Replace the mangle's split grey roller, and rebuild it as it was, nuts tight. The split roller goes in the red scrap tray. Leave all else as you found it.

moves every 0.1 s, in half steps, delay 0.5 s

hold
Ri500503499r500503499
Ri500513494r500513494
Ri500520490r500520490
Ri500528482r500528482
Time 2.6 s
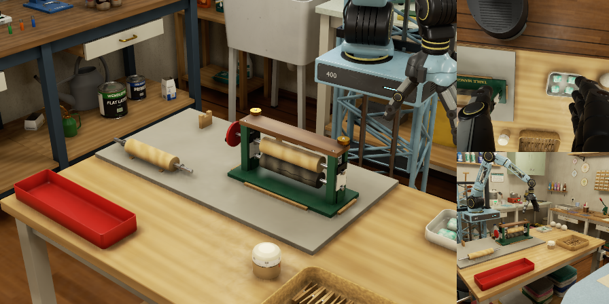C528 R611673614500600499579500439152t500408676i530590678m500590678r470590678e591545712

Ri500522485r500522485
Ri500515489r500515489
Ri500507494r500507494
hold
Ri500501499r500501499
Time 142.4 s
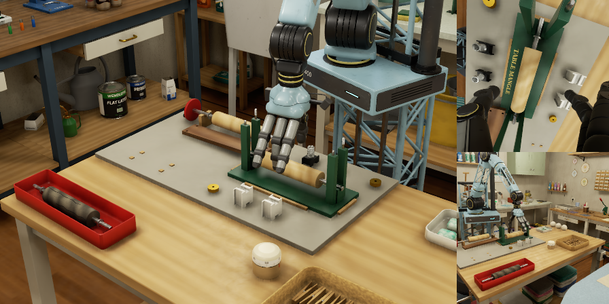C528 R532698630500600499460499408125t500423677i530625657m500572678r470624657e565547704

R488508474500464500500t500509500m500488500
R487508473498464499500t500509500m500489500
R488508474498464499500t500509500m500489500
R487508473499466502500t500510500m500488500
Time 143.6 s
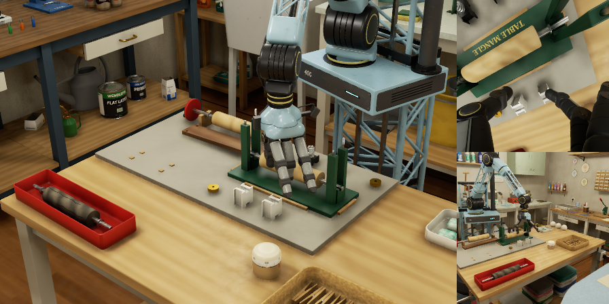C528 R525703613500600500535500406061t500449676i530625657m500534678r470624657e552556694

R491514477500470500500t500502500i500500499m500501500r500500501
R493522485498480499500t500503500i500501499m500501501e489516483
R497520490497488501500m500513504e497512486
R500510496
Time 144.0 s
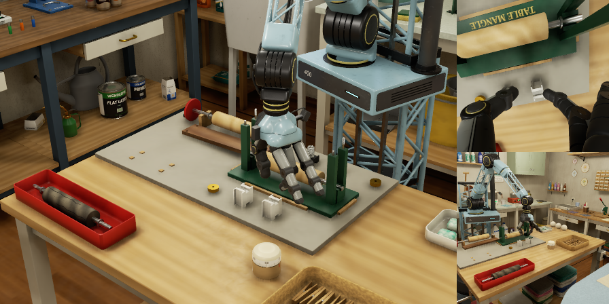C528 R523705607500600500558500419046t500461676i530625657m500530678r470624657e547560691

hold
Rr500502498
Rt500500501
R499508502499500497500
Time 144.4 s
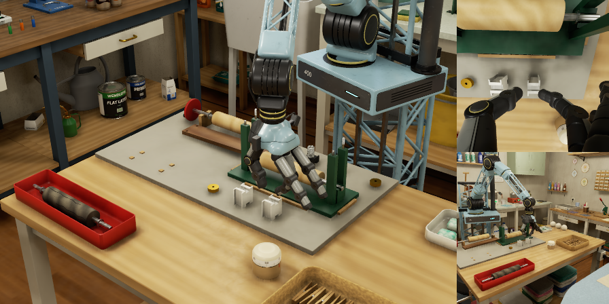C528 R520708602500600500574500433033t500467675i530624658m500523676r470624658e543564687

R499522502498502495500
R497532501496502494500
R500530500
R500524500
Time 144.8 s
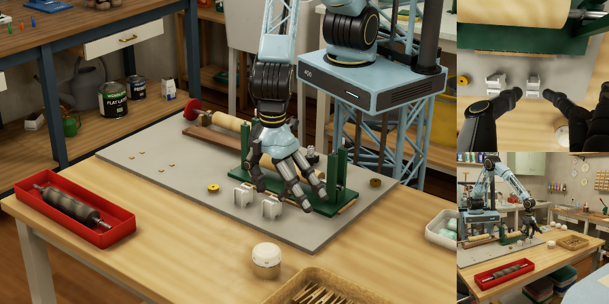C528 R520709602500600499576500435039t500467675i530625657m500530678r470623658e543565687

R500520500
R499514502
hold
hold
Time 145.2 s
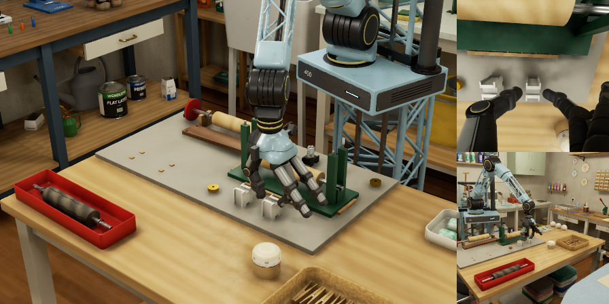C528 R520714602503600498575496434039t500467676i530625657m500530678r470623659e540566686

hold
hold
Rt500504500m500497500r500502498
R503500499t500508500m500493500
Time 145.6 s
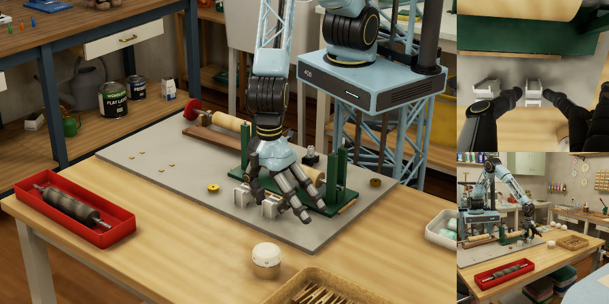C528 R520718602503600497575496434039t500467676i530625657m500530678r470623659e539569684

Rt500506500m500494500
Rt500506500m500495500
Rt500506500m500495500
Rt500504499i500499501m500495499r500502498
Rt500508497i500495504m500487495r500499501
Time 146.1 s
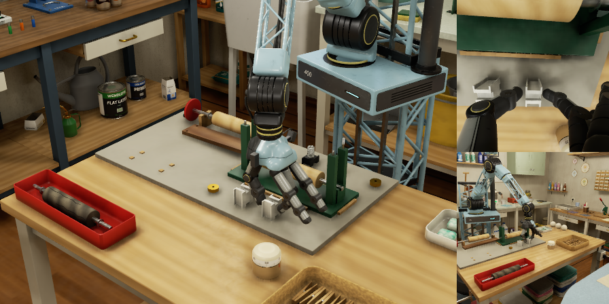C528 R520717602503600497575496434036t500469676i530625657m500529678r470622659e539568684

Rt500512495i500493506m500480492r500495504
R500492500t500513495i500493506m500479492r500492506
R500478500500498500500t500514495i500492506m500479492r500491507
R504454501i500492506r500492506
R511428504i500492506r500492505
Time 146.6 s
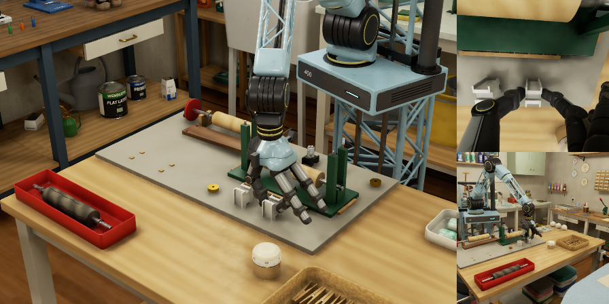C528 R521717602503600497575496434026t500475676i530625657m500524679r470622660e539568684

R525410507i500492505r500495503
R544406515i500492505r500496502
R559412518i500493504r500494503
R572420523i500493504
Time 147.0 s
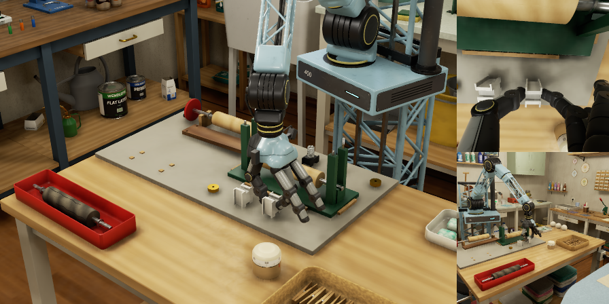C528 R521713602503600497576496435024t500476676i530614665m500523678r470612667e540566686

R578426525i500494503r500494503
R581430524i500495503r500494503
R582430525i500496502r500494503
R582430525
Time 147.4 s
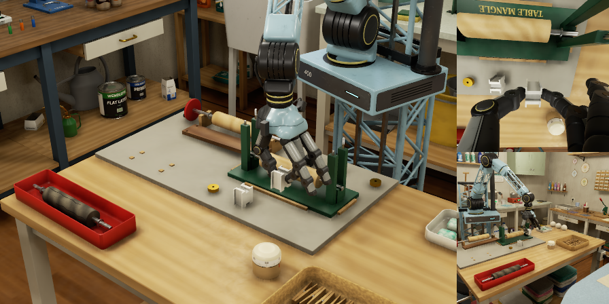C528 R529694604503600497576496435024t500476676i530605671m500523678r470605671e548556697

R576450525
R563486520
R544522513i500498500r500498500
R519542505
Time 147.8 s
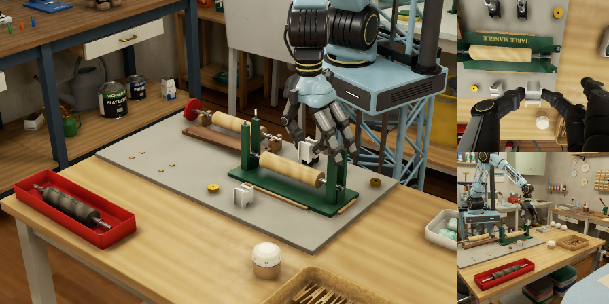C528 R544680609502600497576496435024t500476676i530599675m500523678r470599675e557549705

R504538501
R498518499
R500502500
hold
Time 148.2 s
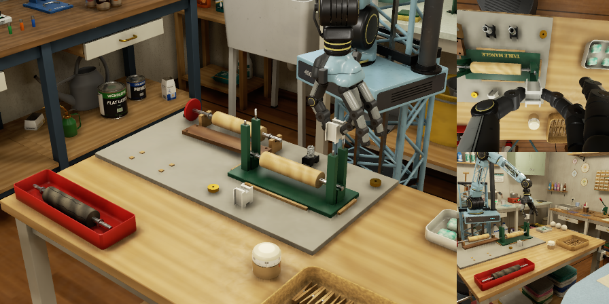C528 R559673614502600497576496435024t500476676i530597676m500523678r470596676e567543713

hold
R497504501498502499500
R499510504
R499514504
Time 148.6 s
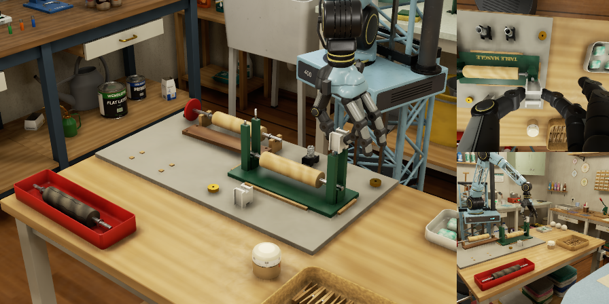C528 R561679614503600497576496435024t500476676i530595676m500523678r470594676e566544710

R500514500
hold
R500502500
hold
hold
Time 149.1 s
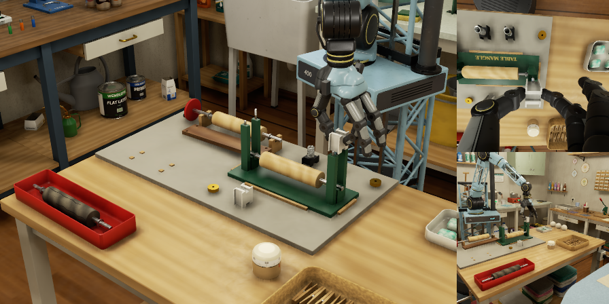C528 R561680614503600496575495434024t500476676i530595676m500523678r470594676e565544710

R500518500
R500536500
R500550500
R500556500
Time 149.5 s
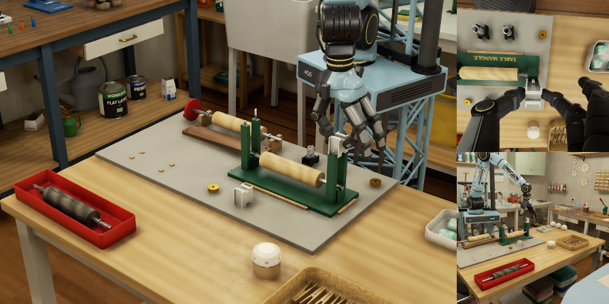C528 R561682614503600496575495434024t500476676i530595676m500523678r470594676e565545709

R500558500
R499558502
R500548500
R502536501
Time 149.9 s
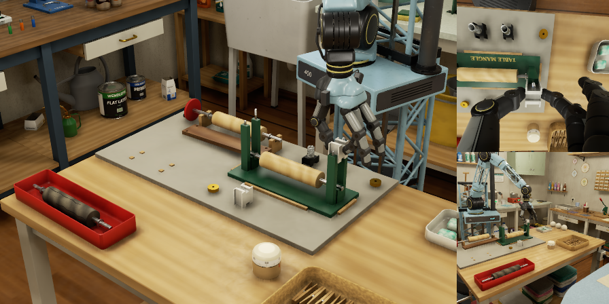C528 R561689614503600497575495434024t500476676i530595676m500523678r470594676e563547706

R502524501
R500518500
R500510500
hold
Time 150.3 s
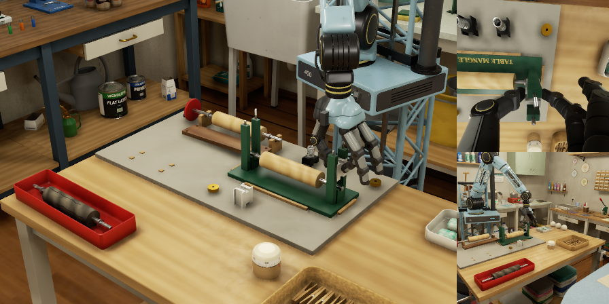C528 R561701614503600497575495434024t500476676i530595676m500523678r470594676e560551699

hold
hold
R500500500
Rt500510497i500499501m500484495
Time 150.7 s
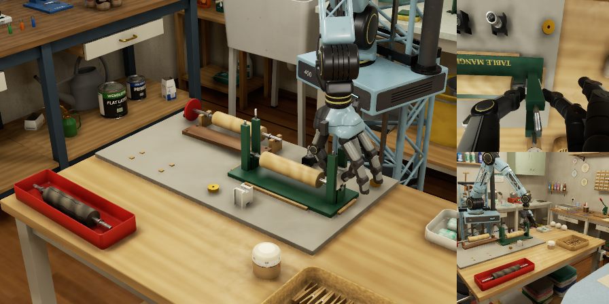C528 R561705614503600497575495434023t500476676i530595676m500523678r470594676e559552696

Rt500503499i500499500m500494498
Rt500499500i500500499m500501500
Ri500501500
Rt500499500i500501500m500501500
hold
Rt500497500i500501499m500503500r500502499
Rt500494500i500511495m500506500r500511495
Rt500493500i500519489m500505500r500520489
Rt500496500i500520488
Ri500516489r500516490
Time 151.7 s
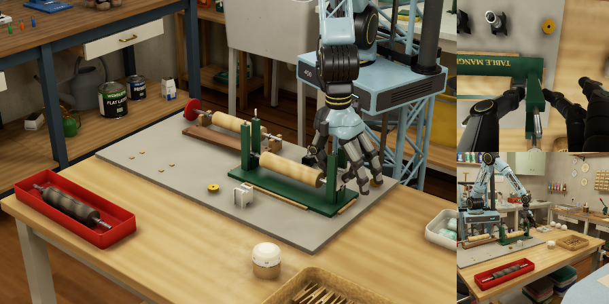C528 R561705614503600496575495434028t500473676i530596676m500525678r470594676e559552696

Ri500512491r500512492
R499496502r500510492
R499478502i500504496
R500456500r500504496
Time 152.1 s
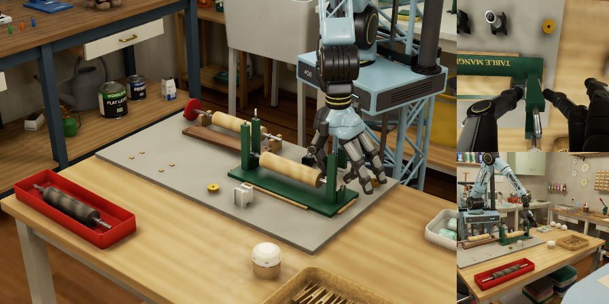C528 R561705614503600496575495434039t500468676i530612667m500530678r470610668e559552696

R500434500i500502498
R500422500r500505496
R497414501
R489416500r500503497
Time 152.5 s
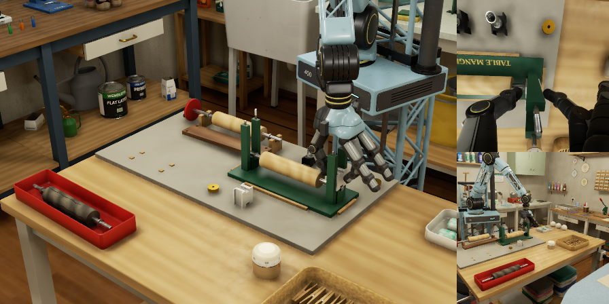C528 R561704614503600497575495434039t500467676i530623659m500530678r470621660e559552696

R461442500
R426476502502500501500e489500506
R407512503504500501500
R405530502
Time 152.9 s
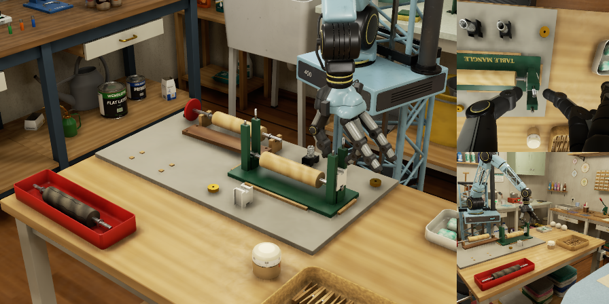C528 R561690614503600496575495434039t500467676i530625657m500530678r470623658e562548704

R404540504
R404540504501500503500
R406540505
R407540503501500503500
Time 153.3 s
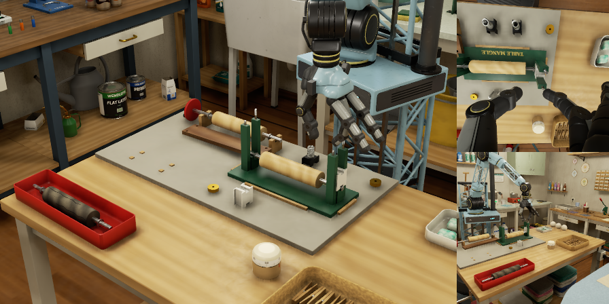C528 R550680614503600497575496434039t500467676i530625656m500530678r470625657e563545711

R405540502501500503500
R409542504
R424552503501500503500
R441562503
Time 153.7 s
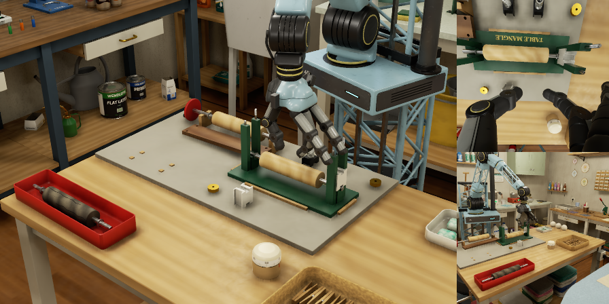C528 R527689615502600499576498435039t500467676i530625656m500530678r470625657e551550705

R465560502
R485548501
R497526501
hold
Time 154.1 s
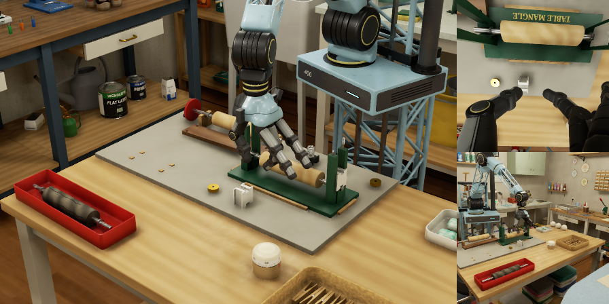C528 R510697616501600499576499435039t500467676i530625656m500530678r470625657e543556701

hold
hold
R500514500496500499500
R499528502495500496500
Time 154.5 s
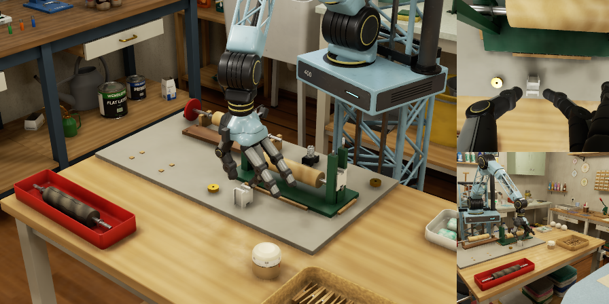C528 R503709616501600500576499434039t500467676i530625656m500530678r470625657e535563695

R499532502
R500528500498500499500
R501522498
R500516500
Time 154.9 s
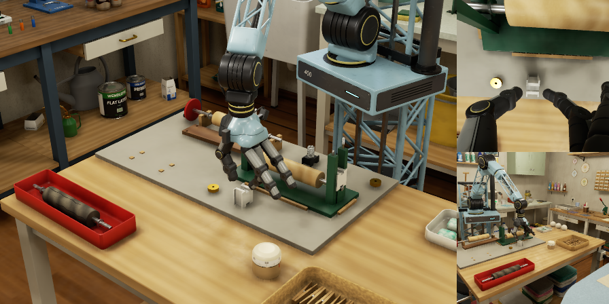C528 R503709616500600499576499435039t500467676i530625656m500530678r470625657e535562695

R500508500
hold
R500500500
hold
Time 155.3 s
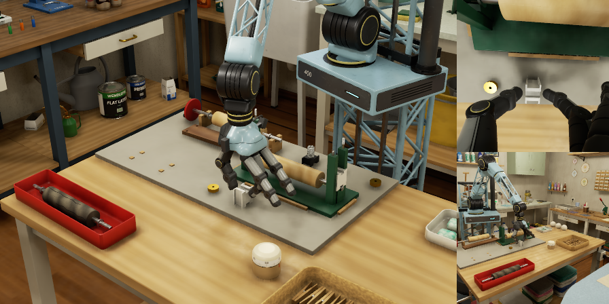C528 R503716616502600497576497435039t500467676i530625656m500530678r470625657e532565694

Rt500502500m500498500
Rt500506500m500495500
Rt500509500m500491500
Rt500506500m500495500
Rt500506500m500495500
Rt500503499i500499501m500496499r500499501
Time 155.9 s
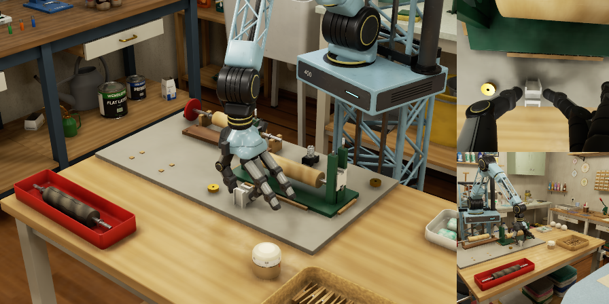C528 R503718616502600497576497435039t500467676i530625656m500530678r470625657e532566693

R500502500t500507497i500495505m500488496r500495505
Rt500512495i500493506m500480492r500493506
R500498500t500513495i500493506m500479492r500493506
R499486502498500499500i500492506m500479492r500492506
